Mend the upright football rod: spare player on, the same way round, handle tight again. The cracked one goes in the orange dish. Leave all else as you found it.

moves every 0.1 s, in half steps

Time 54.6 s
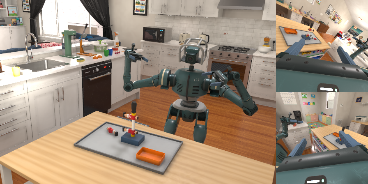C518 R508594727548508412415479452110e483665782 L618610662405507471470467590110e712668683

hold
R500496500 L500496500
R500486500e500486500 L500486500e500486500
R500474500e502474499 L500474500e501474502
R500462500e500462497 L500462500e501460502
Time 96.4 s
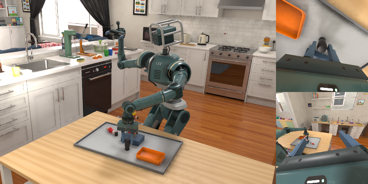C518 R449556769478508403404479520110e466626827 L492681568501600499402502520038e559612599

L500424503498502501500
L497404510496510505500
L491394521494520512508
L480406547484542526500
L476428566474560536500
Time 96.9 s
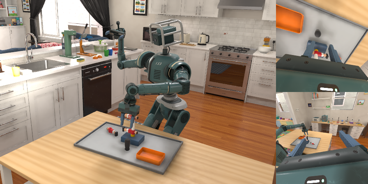C518 R449556769478508403404479520110e466626827 L489657575487599492410491542046e568603598

L487438571467568539500
L505440565460568536500
L527442557456564534500
L542446548455558530500
L541458537460544524500
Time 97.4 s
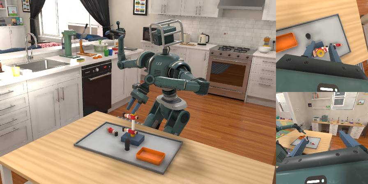C518 R449556769478508403404479520110e466626827 L494642590448582476451494587046e596604600

L529472526471530514500
L515486514485516506500
hold
hold
hold
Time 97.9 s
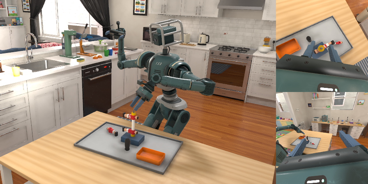C518 R449556769478508403404479520110e466626827 L497639593442577474460501592046e605605602

hold
L498518501
L498534504
L498538504
L498532501
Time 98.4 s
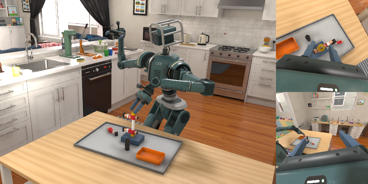C518 R449556769478508403404479520110e466626827 L497645593442577474460501592046e604605602

L500518500
L500506500
hold
L500500500498500501475
hold
hold
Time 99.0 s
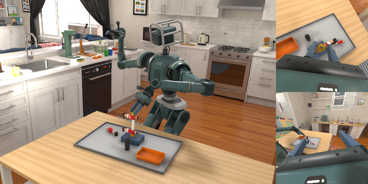C518 R449556769478508403404479520110e466626827 L497647593442577474460501592032e605606602

hold
hold
hold
L500500500500500500495
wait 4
L500480500
L500458500
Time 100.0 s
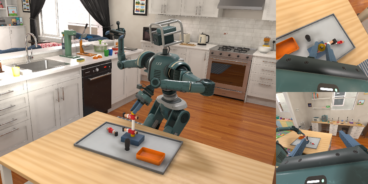C518 R449556769478508403404479520110e466626827 L497644593442577474460501592025e605606602

L504442502500502500500
L512448503500506500500
L532494507500512500500
L553548509502520499500
L565584508502526499500
